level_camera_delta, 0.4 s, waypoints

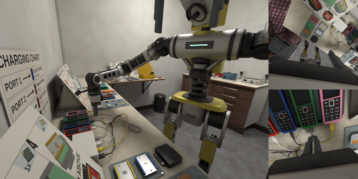R -217 336 634, 1 100 0, -44 0 90, 8. L 104 -67 294, 0 100 0, -73 0 68, 110. Base. Camera 380, 1 28 96, 100 -2 0

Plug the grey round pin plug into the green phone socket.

R497502499500500501492 L501500499 B499500500
